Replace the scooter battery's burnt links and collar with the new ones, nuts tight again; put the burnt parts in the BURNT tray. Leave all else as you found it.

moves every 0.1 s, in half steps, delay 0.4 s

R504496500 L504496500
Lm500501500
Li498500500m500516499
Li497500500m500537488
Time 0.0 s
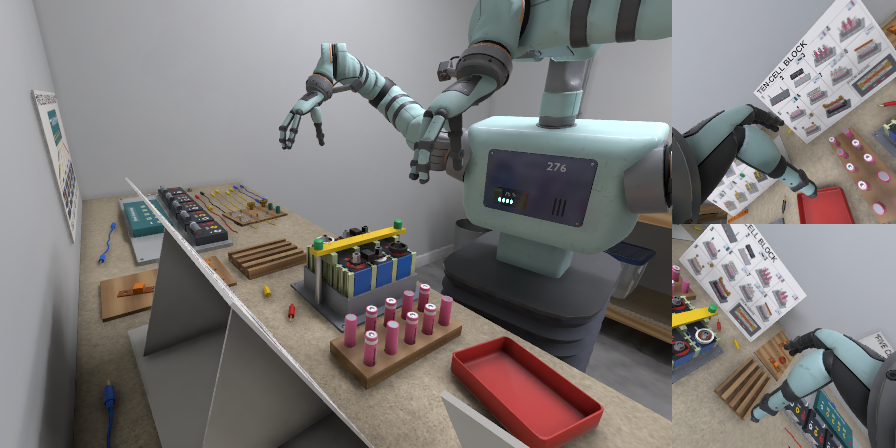C520 R488523443500600500429500430081t513490603i518589604m503590605e540493523 L540520357500600500571500570080t513510603i518411604m503410605e615480326

Li496500500m501547468
Li497500500m502536463
Li498500500m501517472
hold
Lm500502494
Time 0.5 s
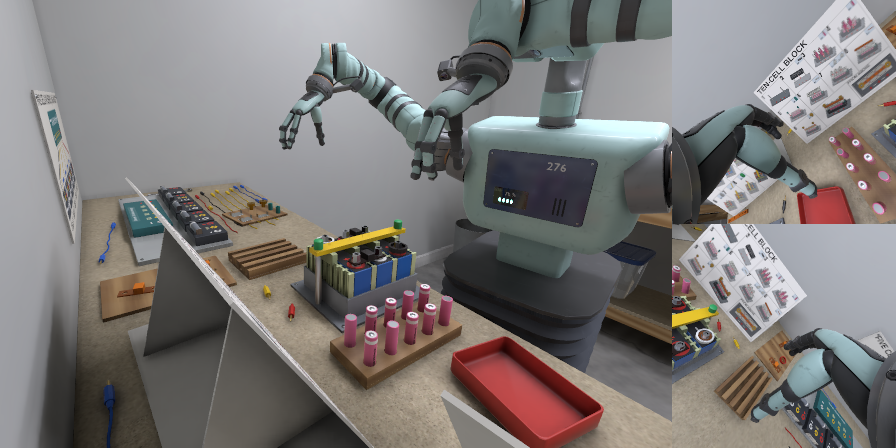C520 R488523443500600500429500430081t513490603i518589604m503590605e540493523 L540520357500600500571500570074t513510603i516411604m503437600e615479326

Lm500500496
Rm500499500
Ri498500500m500484499
Ri496500500m500463488
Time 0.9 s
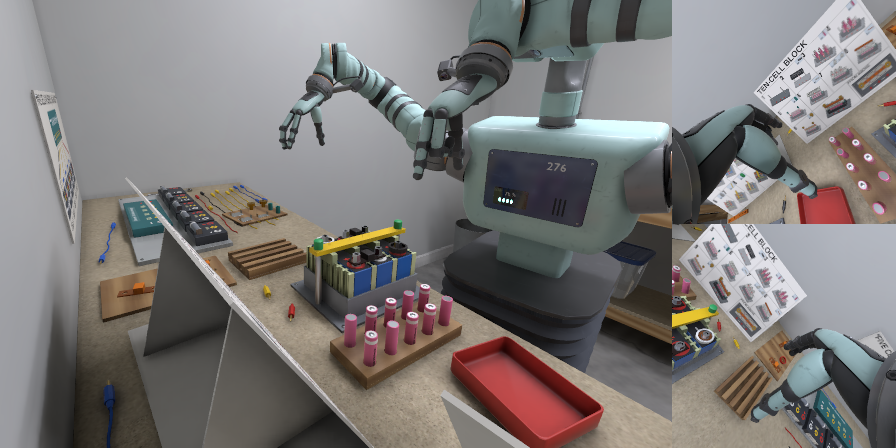C520 R488523443500600500429500430081t513490603i518589604m503590605e540493523 L540520357500600500571500570060t513510603i513411604m505463566e615479326

Ri496500500m501453468
Ri497500500m502464463
Rm501483472
hold
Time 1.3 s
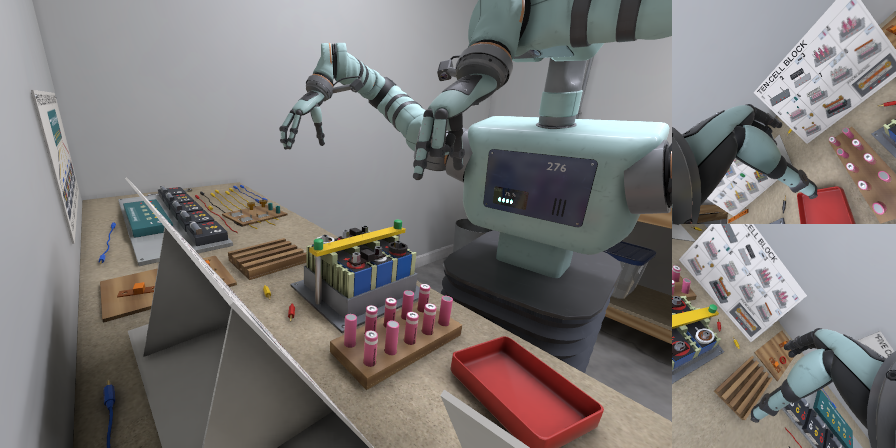C520 R488523443500600500429500430081t513490603i517589604m503580605e540493523 L540520357500600500571500570061t513511603i513411604m505463563e615479326

Rm500498494
Rm500500496
R504492502e502490498 L504492500e502492504
R504480502e512468498 L504480502e508470512
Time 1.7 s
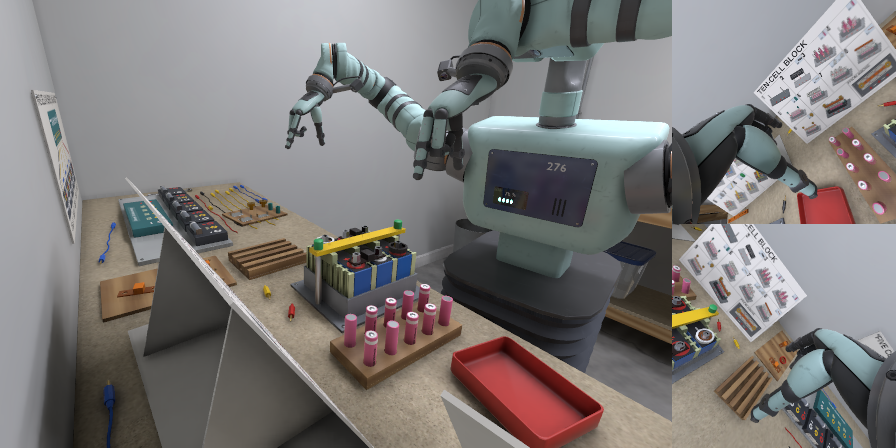C520 R488523443500600500429500430061t513490603i513589604m505537568e540493523 L540520357500600500571500570061t513511603i513411604m505463563e615479326

R506466502e514446497 L506466504500500502500e515450519
R506454502498500502500e510438500 L508454504e517440521
R506444502e506436500 L506446502e515438521
R504446502e502440498 L504446500e511444520
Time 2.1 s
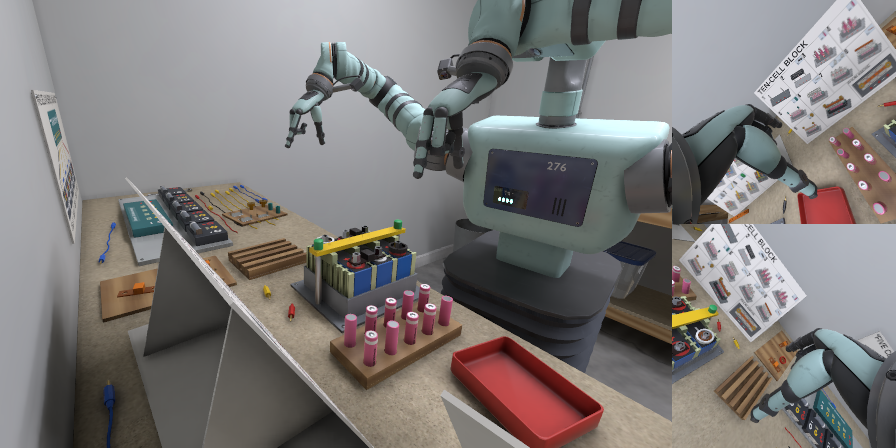C520 R488522443500600500429500430061t513489603i513589604m505537563e541493523 L540519357500600500571500570061t513511603i513411604m505463563e615479326

R502454500e498448498 L502454498e507452516
R500460498e496452500 L500462498e504458512
R500458498e498452500 L500458498e504456512
R502458498e498452500 L504458500e506456512
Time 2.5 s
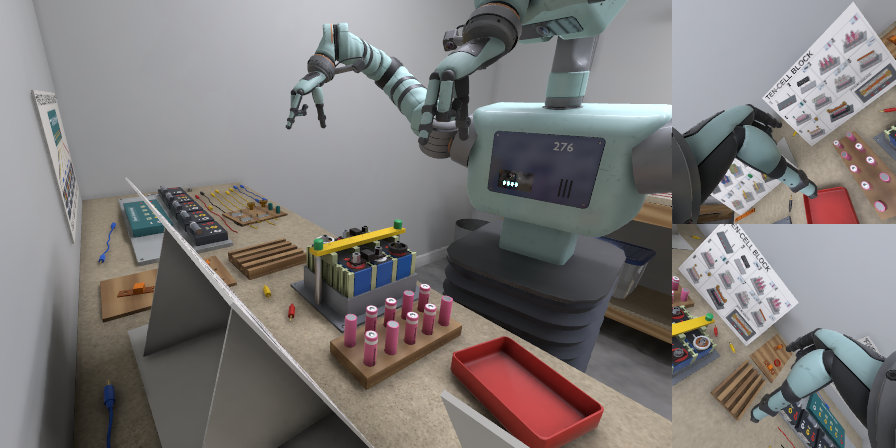C520 R489512444499600500429499430061t513489603i513589604m505537563e544480523 L541508358500600500571501570061t513511603i513411604m505463563e619466331

R504460500e496454500 L506462500e504458510
R504458500e496454500 L504458500e502456512
R504456500e496454498 L502458500e502456512
R502458498e496454498 L502460498e502458510
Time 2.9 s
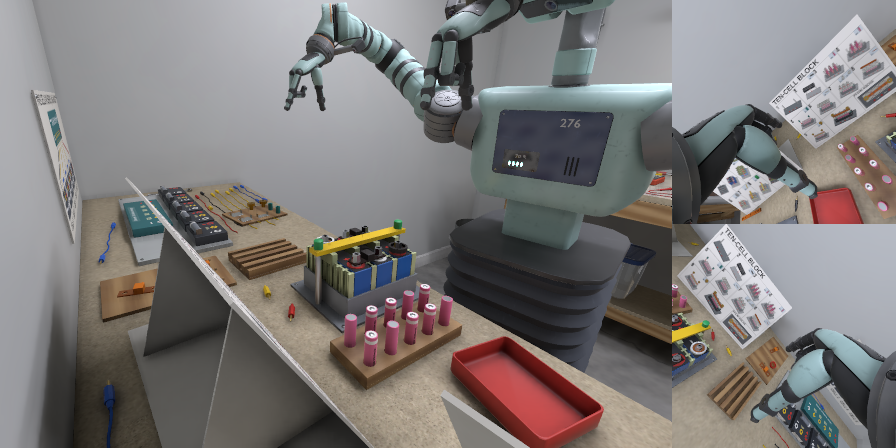C520 R488502443500600500429499430061t513489603i513589604m505537563e544468523 L540499357500600500571500570061t513511603i513411604m505463563e621455334

R502466498502500500500e498452496 L502466498e500460508
R502476498e498456498 L502478498500500500500e498466506
Re500476498 L502490498e498482504
hold
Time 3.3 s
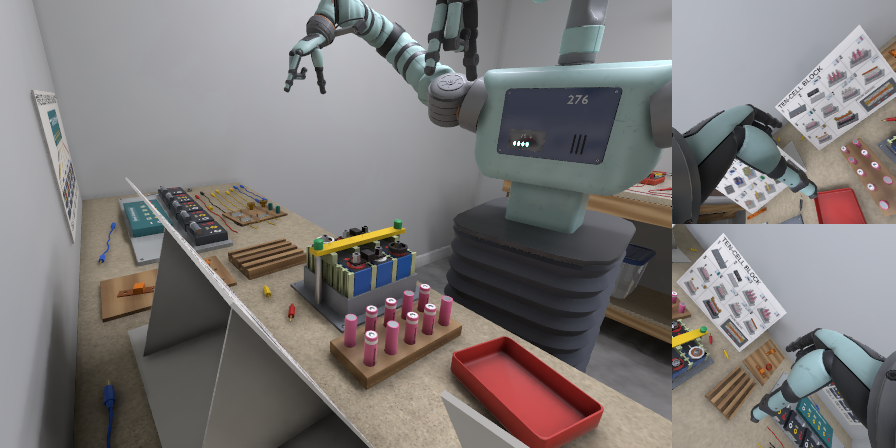C520 R489493444499600500429499430061t513489603i513589604m505537563e544458523 L540490357500600500571500570061t513511603i513411604m505463563e623445336

R502498500
R502494500
hold
R508496498500498500500t500503501i500498501 L506498500500502500500t500497501i500503501
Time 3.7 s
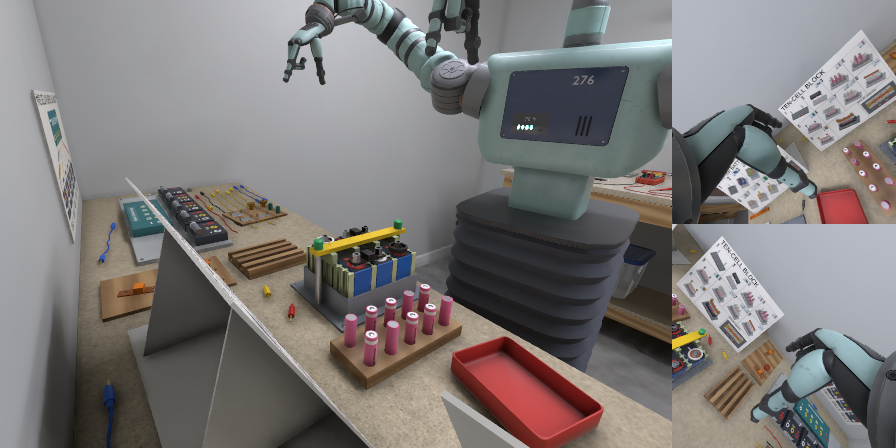C520 R488490443500600501429500430061t513489603i513589604m505537563e543449522 L540487357500600500571500570061t513511603i513411604m505463563e623437337

R521506481500488500500t500508501i500492501 L516508491500512500500t500492501i500508501
R537518461500474500500t500511501i500489501 L525520483500524500500t500489501i500511501
R554530438500462500500t500512500i500488500 L535532473500538500500t500488500i500512500
R567538422500452500500t500511500 L543542466500548500500t500489500i500512500
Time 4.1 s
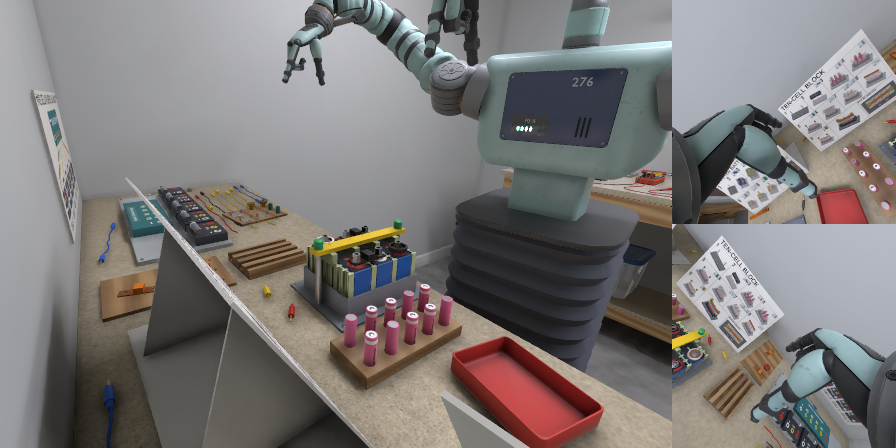C520 R488490443500600501429500429061t513489603i513589604m505537563e543449522 L540487357500600500571500570061t513511603i513411604m505463563e623438337

R571542415498446500500t500512500i500492499 L545548462500554500500t500488500i500513500
R571542415498446498500t500514500i500488500 L545548464502554500500t500486500i500513500
R571542417500446498500t500512500i500487500 L547548466502554500500t500488500i500512500
R571542419500446500500t500506500 L547548466500554500500t500490500i500505500
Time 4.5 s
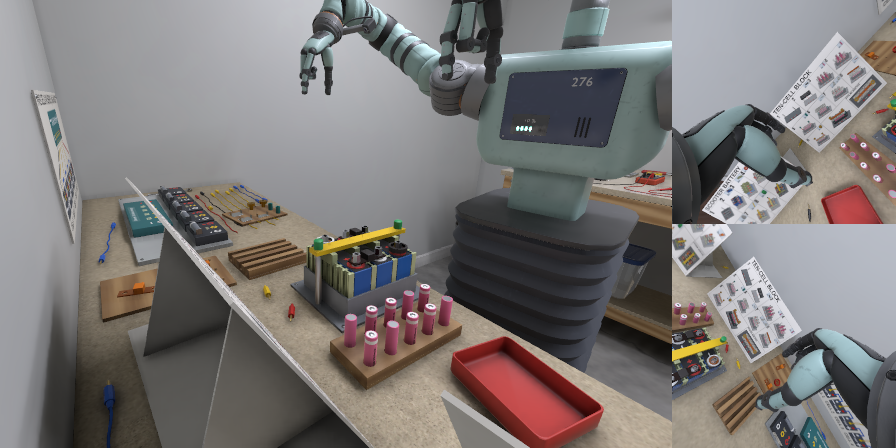C520 R497496433500600501447500415042t513502604i513575606m505537563e538453521 L545493353500600499585500552042t513498604i513424605m505463563e629443329

R571542419498448500500t501510498i501489498m501500499 L547548466500554500500t500501500
R573542417498448500500t500498500i500499500m501500500 L547548466500554500500t501491498i501512497m500500499
R573542417500446500500t500502500i499499500 L547548464500554500500t500499500i499502500m501500500
R569540421500448500500t501513497i501488497m500500499 L545546464500552500500t500491498i500508498m500500499
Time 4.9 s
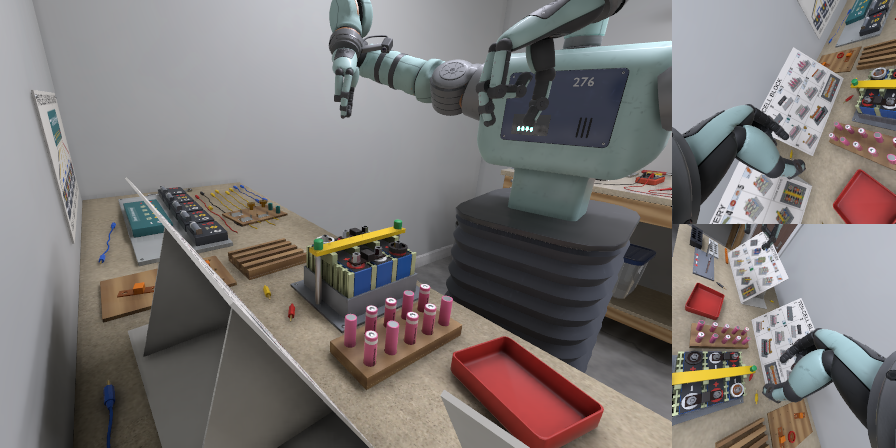C520 R512506414500600501486501401021t513516605i513563605m505537563e518470512 L555505344500600500599500513020t513484605i513439605m505463563e643459315

R558534436498460498500t499501500i499500500m499500500 L535536473500542500500t501479493i502518493m500500498
R542522456498472498500t500510498i501492498m500500499 L525524483500530498500t500501501i500497501m500500501
R521510481498484500500t499494502i499506502m500500501 L514510493498516498500m500500501
Rt500496501 Lt499512503
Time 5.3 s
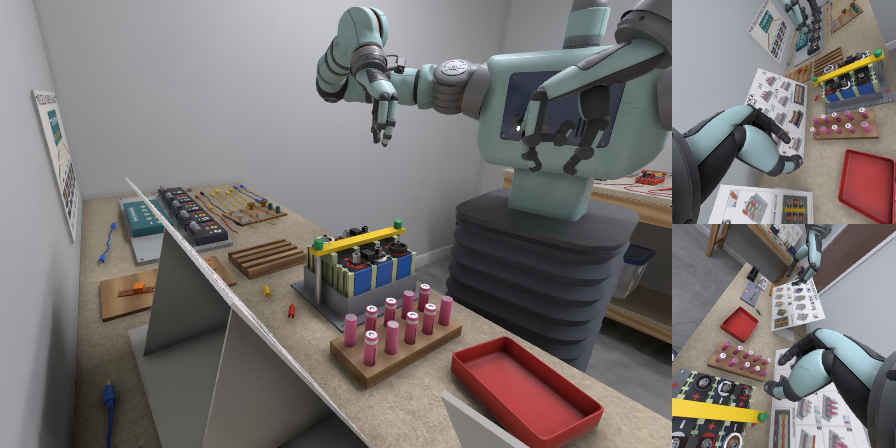C520 R527517395500600501527501404016t513519604i513559605m506537562e503489489 L564516337499600500596501472012t513479604i513445604m505463562e656472309

L500496506
R500496504 L500498506500500500500
Ri500501500 L502498502t500501500
hold
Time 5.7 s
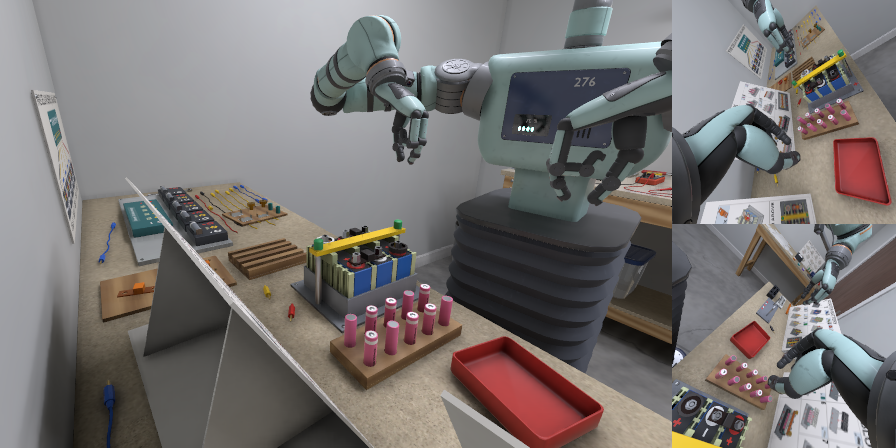C520 R534521387500600500544500410008t513525604i513554604m505537562e501497474 L569522333500600500589500455009t513476604i513445605m505463562e660479308

hold
R504496502 L502496502
R504494502 L504494502
hold
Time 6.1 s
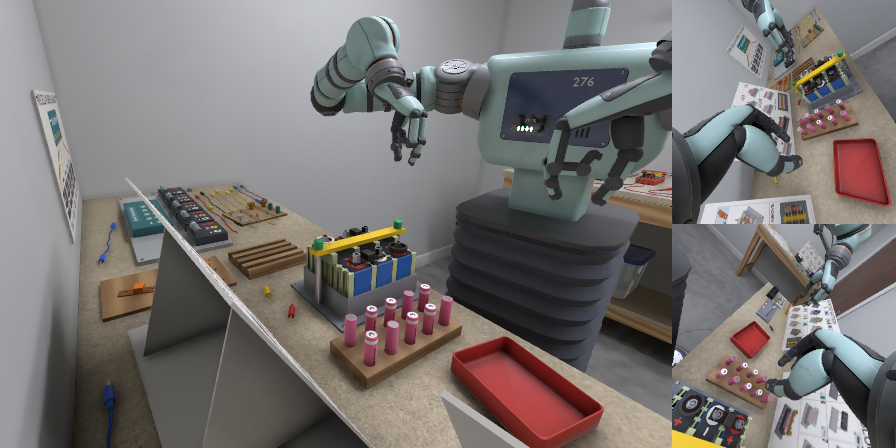C520 R534521387500600500544500410014t513521604i513558605m505537563e501497474 L569522333500600500589500455014t513479604i513442605m505463562e660479308

L502496502
hold
hold
B499496498
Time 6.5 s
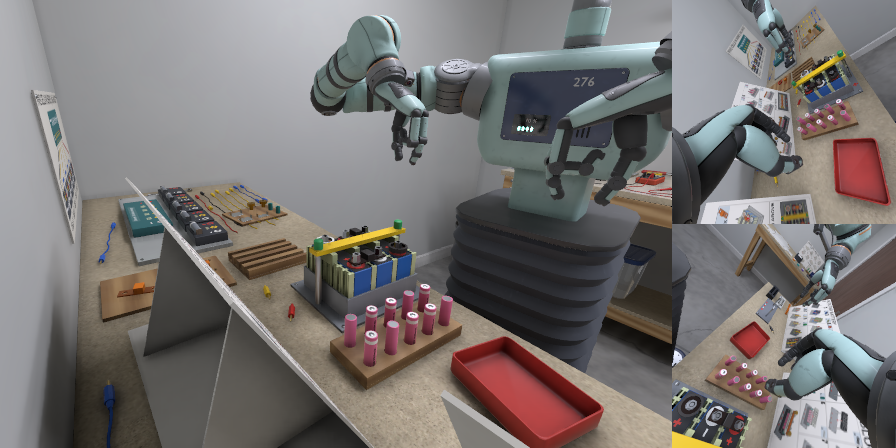C520 R535521387500600500544500410014t513521604i513558605m505537563e501497473 L569521333500600500589500455014t513480604i513442605m505463562e661479308

B497485492
B494471483
B492459476
B490450472
B489446470
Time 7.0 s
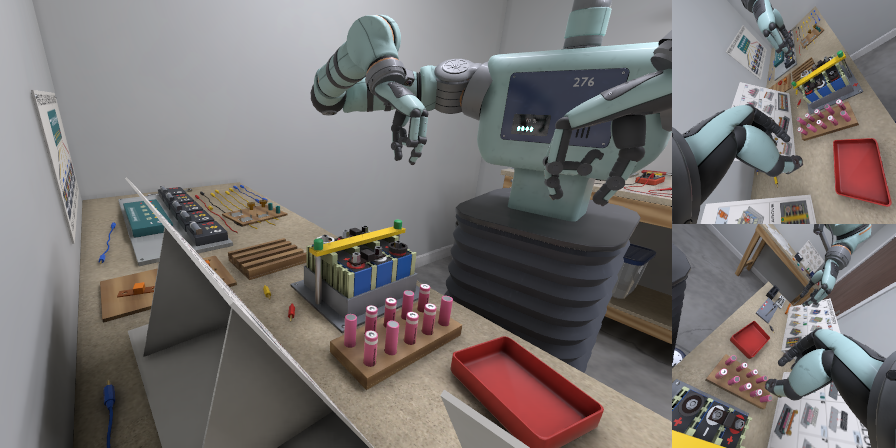C520 R534521388500600500543500410014t513521604i513558605m505537563e500497474 L568521333500600500589500454014t513480604i513442605m505463562e660479309

B489447470
B490455474
B493466480
B496480488
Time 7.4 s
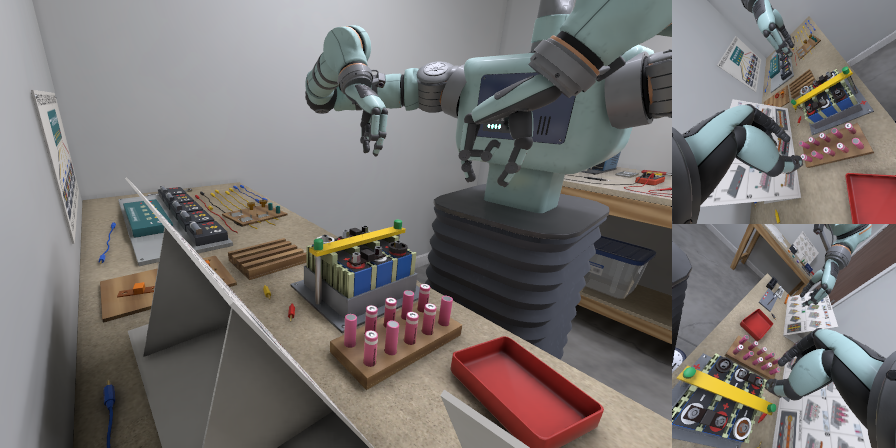C520 R520521412500600500536500407014t513521604i513558605m505537563e494497498 L550521356500600500585500447014t513480604i513442605m505463562e642478321

R509496486
hold
hold
hold
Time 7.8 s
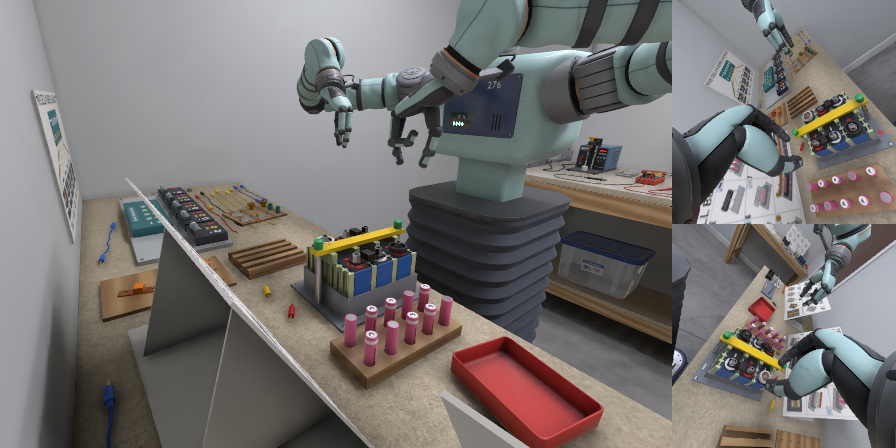C520 R508521437500600499530499404014t513521604i513558605m505537563e489497524 L534521379500600499581499441014t513480604i513442605m505463562e623479337

hold
hold
hold
hold
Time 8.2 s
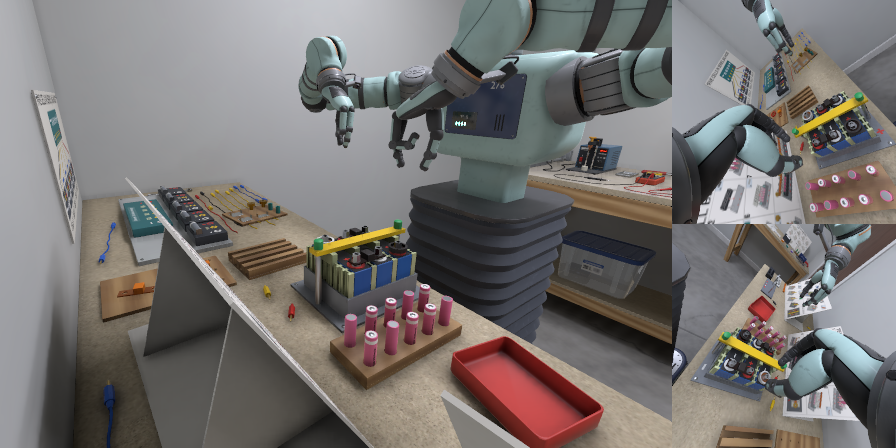C520 R509521435500600500530500404014t513521604i513558605m505537563e489497526 L535522376500600501581500441014t513480604i513442605m505463562e621479339

hold
hold
R506516490500496500500 L492516506500504500500
R505540480500490500500 L481538515500510500500
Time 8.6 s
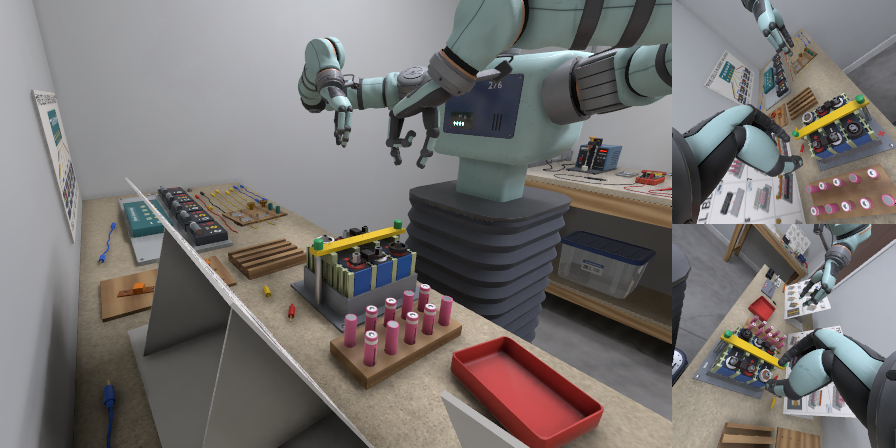C520 R508521437500600500529500404014t513521604i513558605m505537563e489497527 L534521378500600500581500441014t513480604i513442605m505463562e621479339

R505562468500484500500 L467560519500514500500
R508578456500482500500 L459576524500518500500
R510584452500480502500 L457584526500520502500
R510584452498478502500 L457586524500522502500
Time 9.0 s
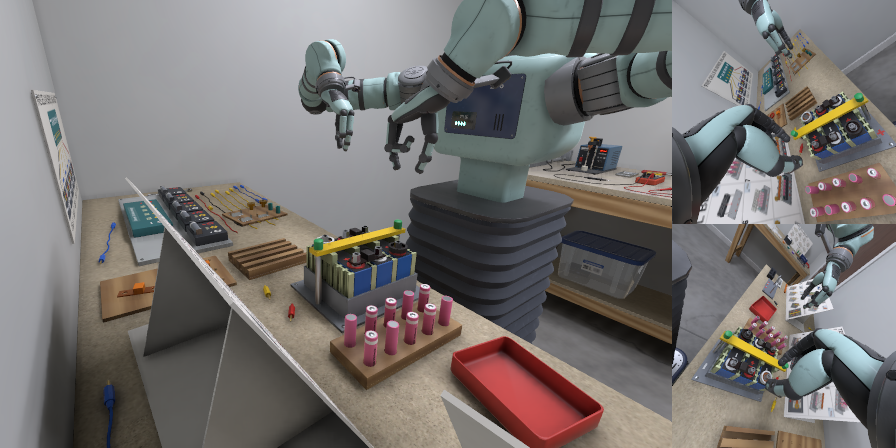C520 R509524434500600500532500405014t513521604i513558605m505537563e489498526 L533524378500600500579500439014t513480604i513442605m505463562e620480339

R510584454498478502500 L461584523500522502500
R511580460500480502500 L465580523498520502500
R509564474500484500500 L477564517498516502500
R506546488498490500500 L490544510498510502500
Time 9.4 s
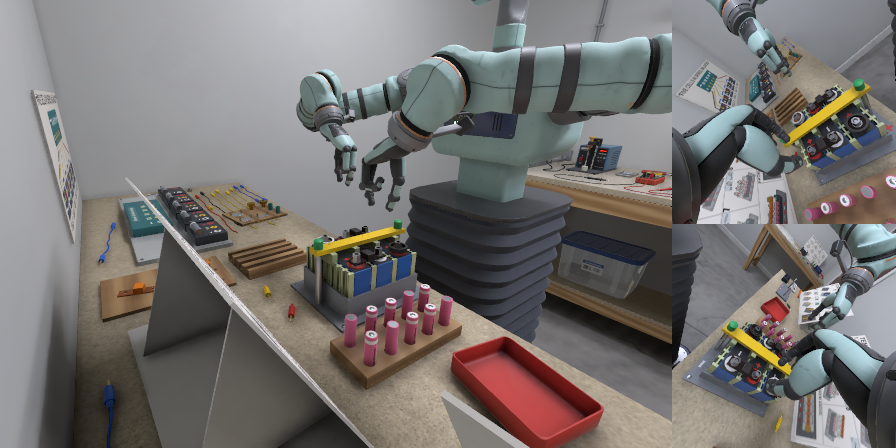C520 R510542424500600501545500411014t513521604i513558605m505537563e489510516 L523542383500600501570500428014t513480604i513442605m505463562e609491341

R504522496 L498522504
R504506500 L500506502500500500500
L502498502500500500500
hold
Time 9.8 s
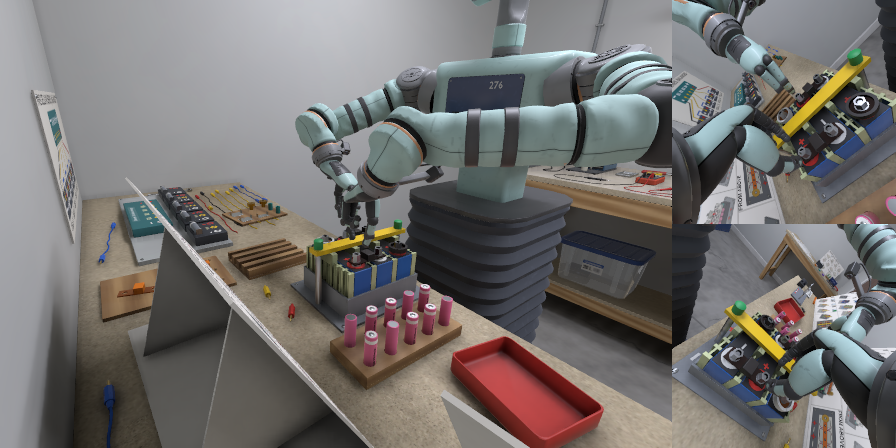C520 R512558417500600501557500418014t513521604i513558605m505537563e493522507 L517558387500600500559500419014t513480604i513442605m505463562e598504346

hold
hold
hold
hold
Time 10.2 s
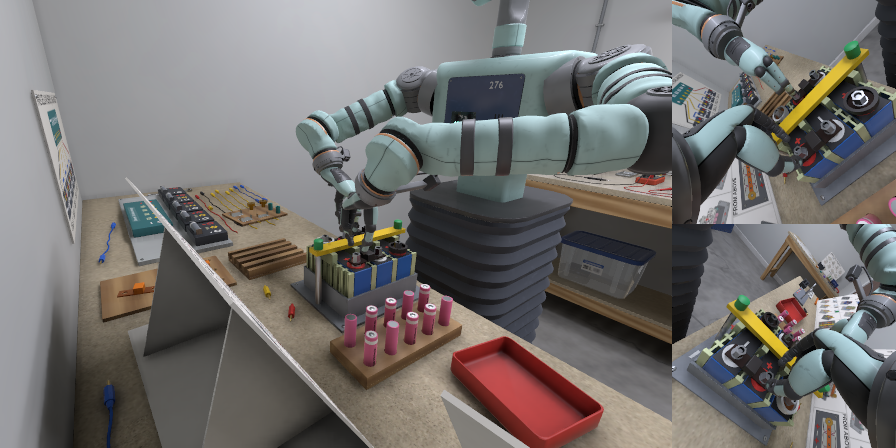C520 R512561416500600500558500419014t513521604i513558605m505537563e494524506 L516561387500600500558500419014t513480604i513442605m505463562e597507347

R500496504 L500496504
hold
R502498502
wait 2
Le500512504
Re504506496 Le504542510
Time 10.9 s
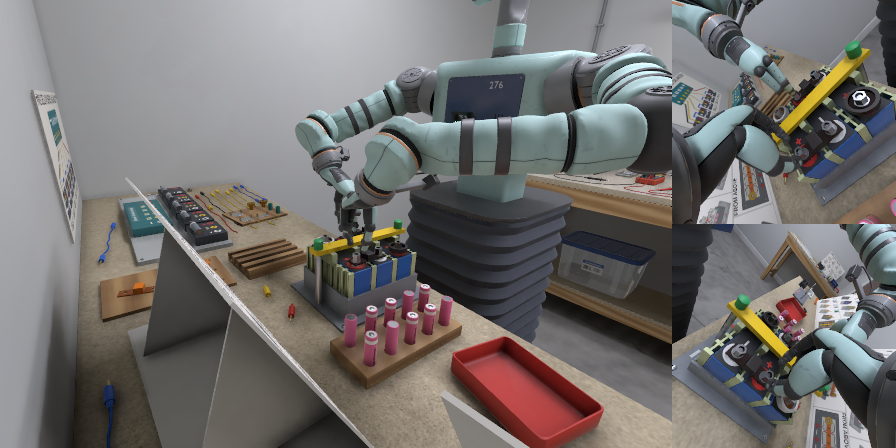C520 R512561416500600500558500418014t513521604i513558605m505537563e494524506 L516560388500600500558500419014t513480604i513442605m505463562e597507347

Le507566518
Le505572526
Le501570532
Le497570538
Le494568544
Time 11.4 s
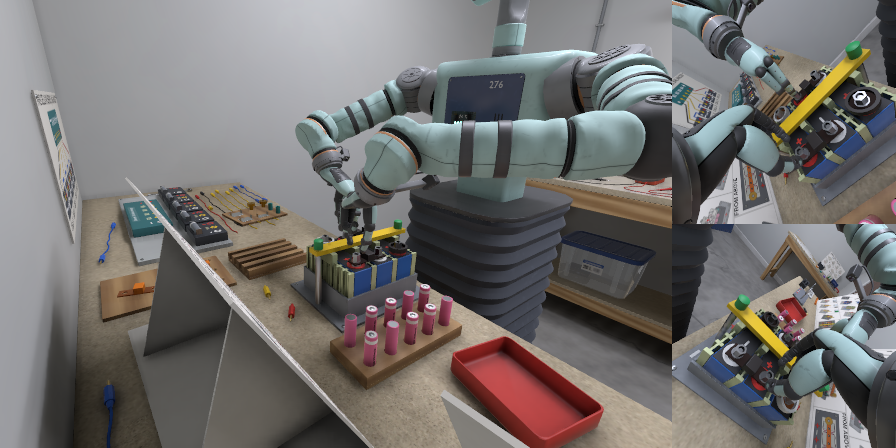C520 R512561416500600500558500419014t513521604i513558605m505537563e495524506 L516560388500600500558500419014t513480604i513442605m505463562e598511348

Le493546536
hold
hold
hold
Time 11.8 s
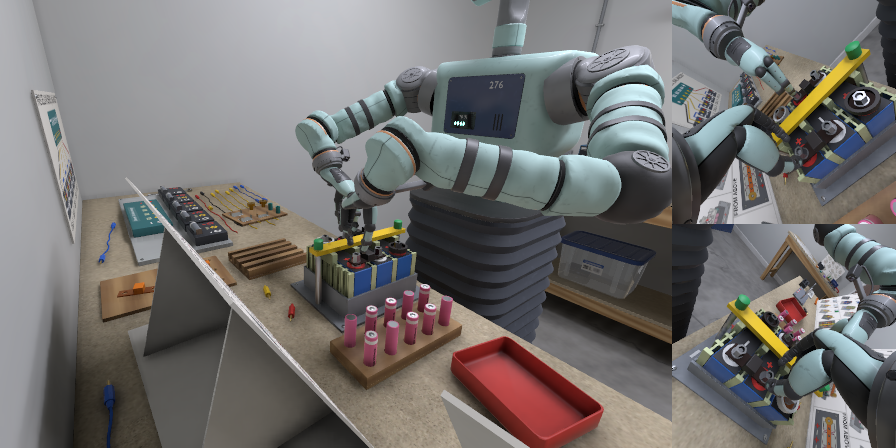C520 R512561416500600500558500418014t513521604i513558605m505537563e495525506 L516560388500600500558500419014t513480604i513442605m505463562e598526355

R500502500500502500500 L504504500500504500500
R498508500500506500500t500502500i500498500 L506510502500508500500t500497500i499502500
R500512500500508500500t500504499i500496499m500500499 L504512502500508500500t500496499i500504499
R502514502500508500500t500502500i500498500 L502514502500508500500t500498500i500502500
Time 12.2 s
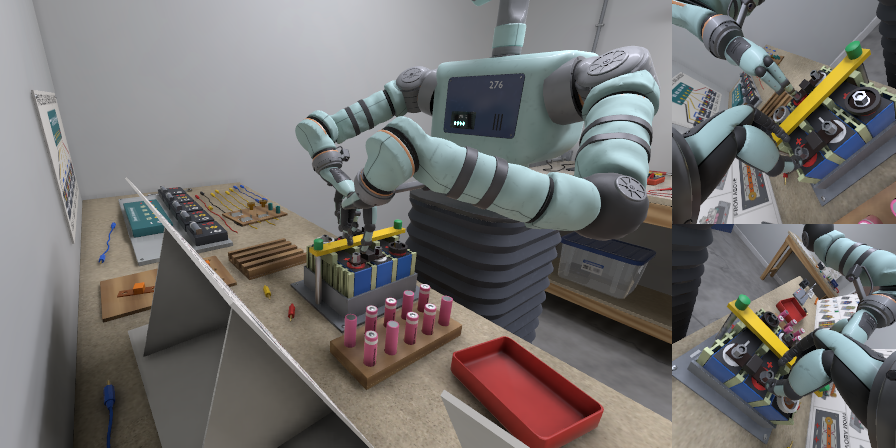C520 R512561417500600500558500419014t513521604i513558605m505537563e495525506 L516560388500600500558500419014t513480604i513442605m505463562e598532359

R502512502500508500500t500504499i500496499 L502512502500508500500t500496499i500505499
R502508502500506502500t501509498i501492498m500500498 L502508502500506500500t501491498i501509498m500500498
R502504502500506502500t500501500i500499500m500500501 L502504500500506500500t500501500i500499500m500500501
R502502500t500505499i500495499m500500499 L502500500t500503501m500500501
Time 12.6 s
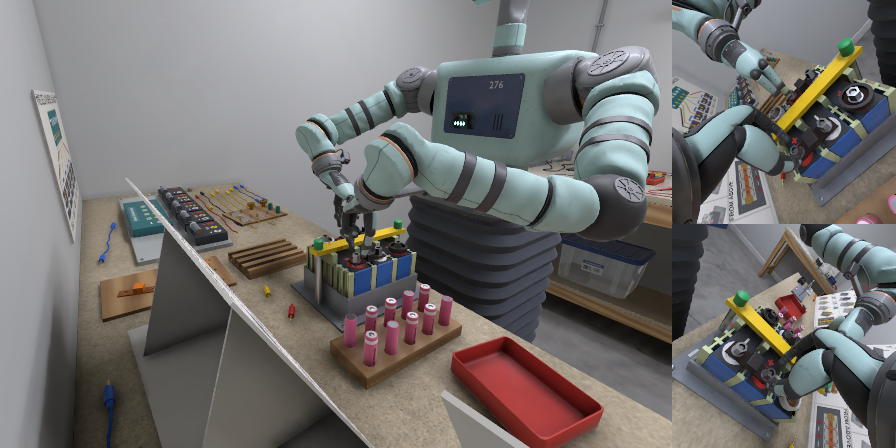C520 R511563416500600500555500416012t513522604i513556605m505537563e495526507 L517563388500600500555500416011t513478604i513444605m505463562e598533360

R502500500500502500500t499494501i499505501m500500501 Lt499505501i499494501m500500501
Rt499495501 Li500497501
Rt499494501i499506501 Li500499500
Rt500501501i500499501 Lt500497500i500503500
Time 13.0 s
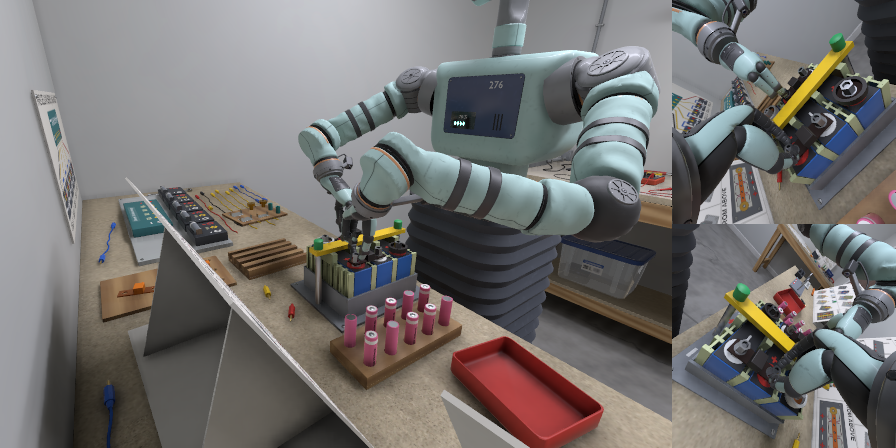C520 R511565416499600500550500414004t513528603i513552604m505537561e496527508 L517565388500600500550500413004t513473603i513449604m505463561e597533361

Rt500505500i500496500 Lt500495501i500505500
Ri500495500 Lt500496500
Rt500505500i501494500 Lt500496500i500505500
Rt500504500i501495500 Li500502499
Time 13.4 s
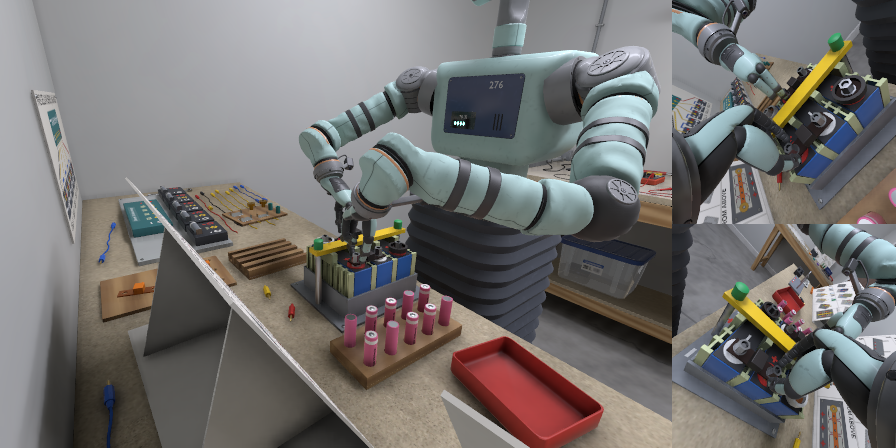C520 R511565416500600500550500413011t512523604i513556605m506537562e496528508 L517566388500600500550500413011t513477604i513444606m505463563e597533361

Ri501496499 Lt501493498i501507498m500500499
Rt501508497i501491496m500500498 Lt501488496i502512495m500500497
Rt502514495i502486494m500500497 Lt502484494i503516494
Rt502515494i503485494 Lm500500497
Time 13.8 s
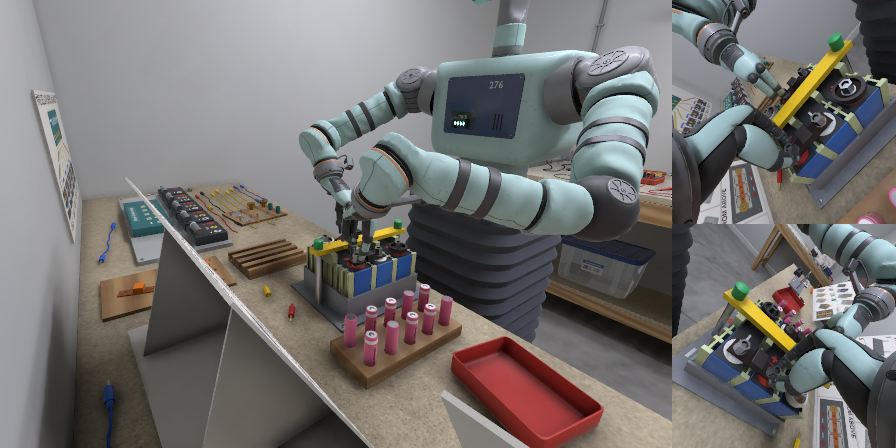C520 R511565416500600500550500413004t513527604i513552606m506537562e496528508 L517566388500600500550500413005t513473604i513448606m505463562e597533361

Rt502515494m500500497 Lt501486495m500500497
R502496502500498500500
Ri501485494m500500497 Lm500500497
R504496502
hold
Rm500500498 Lm500500498
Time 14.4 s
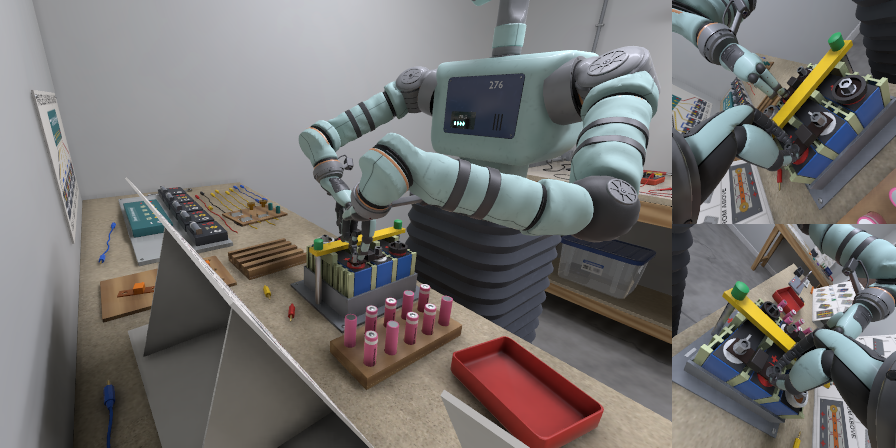C520 R511566416500600500550500413001t513530604i515550605m506537559e496528508 L516566388500600500550500413001t513471604i514450605m505463559e597533361

R502496502500496500500t503517494i503482493m500500498 L502496502500496502500t501483494i502517493m500500498
R502496502500480500500t504523490i505477489m500500498 L502496502500480502500t502477490i503523489m500500498
R504496500500464500500t504524489i505476488m500501498 L504496500500464500500t503476489m500499498
R504496500500460500500t503524489i505475488 L504496500500458500500t503475488i504523488
R504496502500460500500i505476488 L502496500500460500500t504476489i504524488
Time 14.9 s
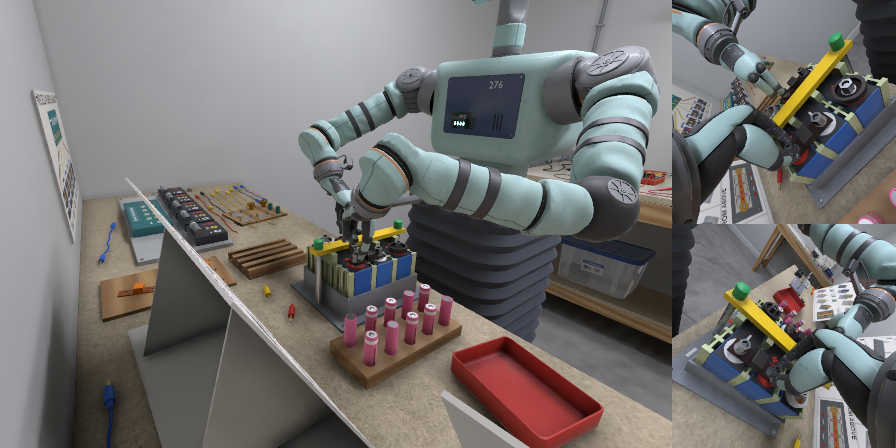C520 R511566416500600500550500414001t513530604i513550605m506537556e496528507 L516566388500600500550500413001t513471604i514450605m505463556e597534361

R504496502500464500500 L504496500500466500500e514514503
R504496502500470500500 L502496502498470500500
R502496502500478500500 L502496500498476500500
R502496502500482500500 L502496500500482500500
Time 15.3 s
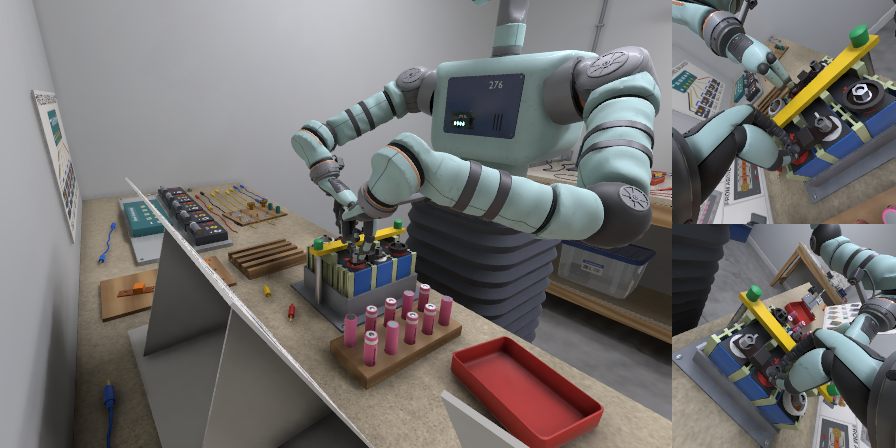C520 R511566416500600500568500427001t514530604i513549605m506538553e496526504 L516566388500600500568500427001t512470604i515451605m505462553e602536360

R502496502500482500500 L502496500500482500500
R502496502500482502500 L502496500500482500500t507475489
R504496502500482502500 L502496500500482500500
R502496502500482500500 L504496500500482502500
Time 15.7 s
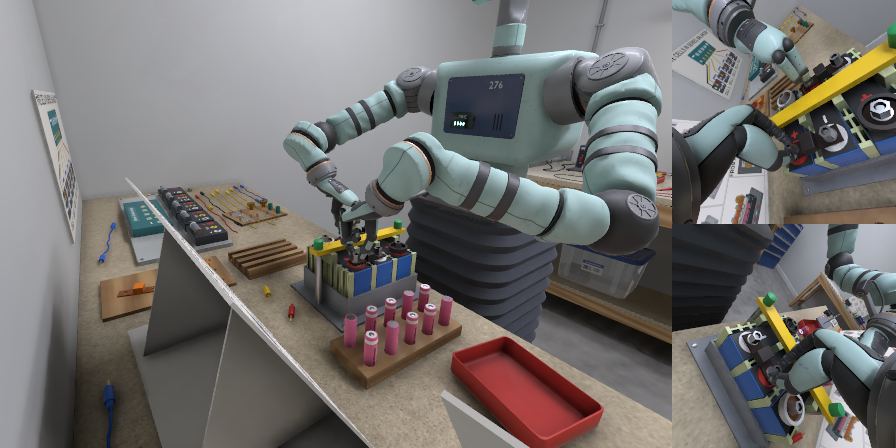C520 R512566416500600500583500445001t514530604i513549605m506538553e496525499 L517566388500600500583500445001t511470604i513451605m505462553e605538360

R502496502500482500500 L504496502500482502500
R504496502500484500500 L502496502500484500500
R502496502500490500500 L502496502500490500500
hold
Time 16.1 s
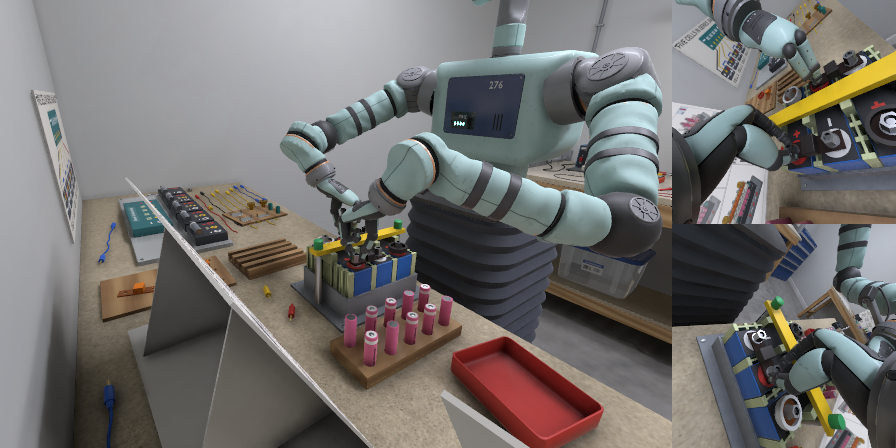C520 R512566416500600500590500457001t514530604i513549605m506538553e496524496 L516566388500600500590500457001t512470604i513451605m505462553e606539361

hold
R502496502500474502500t501523490i505477489 L502498502498474498500t504477489i505522489
R502498502500448502500t501521491i504479490 L504498500498448498500t503479491i504520491
R502498502502440500500t500519492i503480491 L504496500500442500500t503481492i503518492e497522524
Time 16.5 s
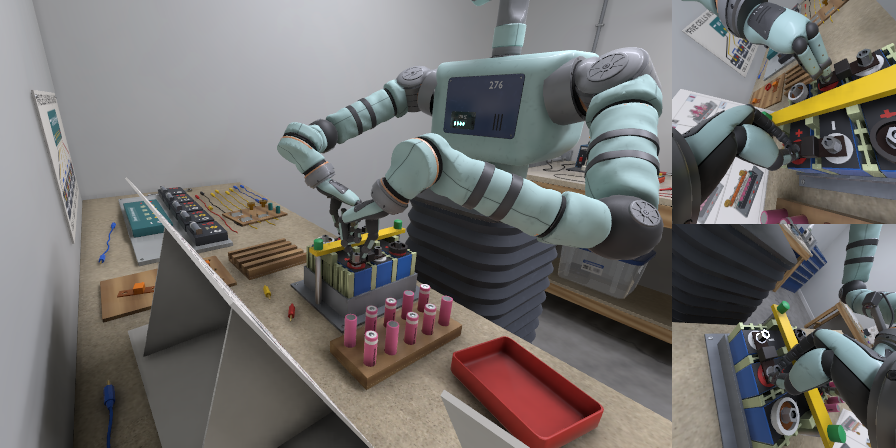C520 R512566416501600500595499468001t514530604i513549605m506538553e496523493 L517566388499600501595501468001t513470604i513451605m505462553e607540361

R502496502502446500500t500514495i502485494 L502496500500446500500t502486495i502514495
R502496502500468502500t501505499i500495499 L502496502500466500500t501495498i499505498
R500498504500498502500t503499500i498500500 L502496504498498500500t501501500i494499499
R502498504500548500500t502499500i500501500 L500498502498548500500t501502500i498499499
